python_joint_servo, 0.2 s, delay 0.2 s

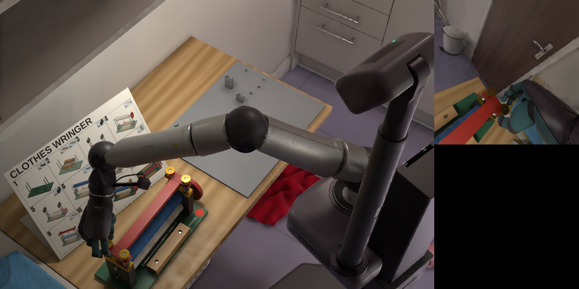R joints -57 58 -10 54 -131 -68 83, 361 569 176, 0 0 -100, -63 77 0, 29, tips 15 25 124, 24 69 125, 6 69 125, -10 40 66, -21 39 59. Torso joints 709. Base. Camera -411 837 1534, 49 -39 -78, -62 -78 0
arm.servo_j([-0.989, 1.006, -0.181, 0.948, -2.282, -1.190, 1.450])
arm.gripper.move(0.029)
arm.move_thumb(0.015, 0.025, 0.124)
arm.move_index(0.024, 0.069, 0.125)
arm.move_middle(0.006, 0.069, 0.125)
arm.move_ring(-0.010, 0.040, 0.066)
arm.move_little(-0.021, 0.039, 0.059)
torso.move(0.709)
base.move(0.000, 0.000, 0.000)

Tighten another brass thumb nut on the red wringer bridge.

arm.servo_j([-0.988, 1.008, -0.181, 0.950, -2.280, -1.186, 1.445])
arm.gripper.move(0.030)
arm.move_thumb(0.015, 0.024, 0.125)
arm.move_ring(-0.010, 0.040, 0.065)
arm.move_little(-0.021, 0.040, 0.059)
